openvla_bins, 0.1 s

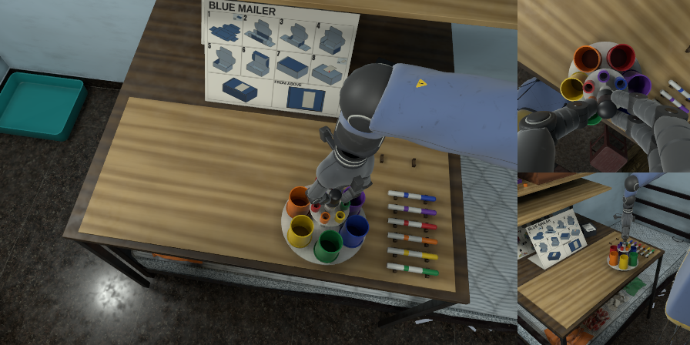R 162 47 853, 1 44 90, 92 -36 17, 16, tips 0 -19 177, 15 19 177, -15 21 178. Base. Camera 1797, -1 -44 -90

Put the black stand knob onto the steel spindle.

127 128 128 128 130 127 2 128 128 128 128 128 128 128 128 128 128 128 128
